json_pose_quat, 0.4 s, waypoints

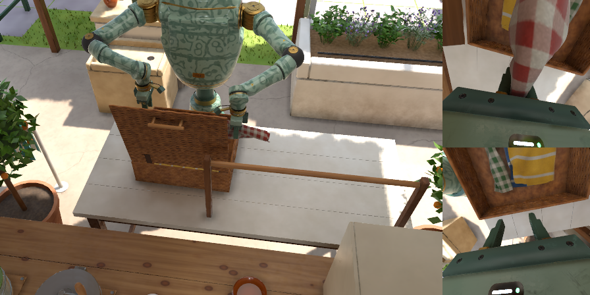R 401 -185 245, 0 1 -100, 100 0 0, 52. L 485 226 225, 5 -2 -100, -100 -1 -5, 19. Base. Camera 1728 342 1474, -67 -10 -73, -14 99 0
{"right": {"position": [0.401, -0.185, 0.245], "rotation": [0.005, -0.706, -0.708, -0.004], "gripper": 0.052}, "left": {"position": [0.485, 0.226, 0.225], "rotation": [0.011, -0.712, 0.702, -0.023], "gripper": 0.019}, "base": [0.000, 0.000, 0.000]}

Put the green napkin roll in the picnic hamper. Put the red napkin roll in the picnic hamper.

{"right": {"position": [0.402, -0.185, 0.246], "rotation": [0.004, -0.706, -0.708, -0.004]}, "left": {"position": [0.497, 0.067, 0.223], "rotation": [0.023, -0.709, 0.705, -0.028], "gripper": 0.000}}
